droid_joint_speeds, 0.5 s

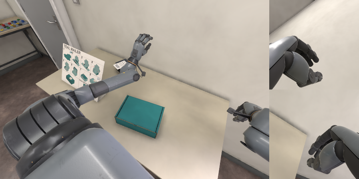R joints 59 62 -79 114 24 -62 86, 615 -129 1006, 16 -1 -99, 99 1 16, 8, tips 17 34 123, 25 59 125, 6 59 125, -14 60 121. L joints 5 51 -15 95 68 48 -24, 654 426 1166, 100 5 8, 8 0 -100, 24, tips 16 -26 124, 25 -67 125, 6 -67 124, -14 -68 121. Torso joints 746. Base. Head 42 49. Camera 108 52 1498, 49 44 -76, 67 -74 0

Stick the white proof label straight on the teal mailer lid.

[0.00, 0.00, 0.00, 0.00, 0.00, 0.00, 0.00, 0.91, 0.000, 0.000, 0.000, 0.000, 0.000, 0.000, 0.000, 0.000, 0.000, 0.000, 0.000, 0.000, -0.21, -0.21, 0.27, 0.09, 1.04, 0.09, -1.21, 0.75, 0.000, 0.000, 0.000, 0.000, 0.000, 0.000, 0.000, 0.000, 0.000, 0.000, 0.000, 0.000, 0.000, 0.000, 0.000, 0.000, 0.00, 0.00]
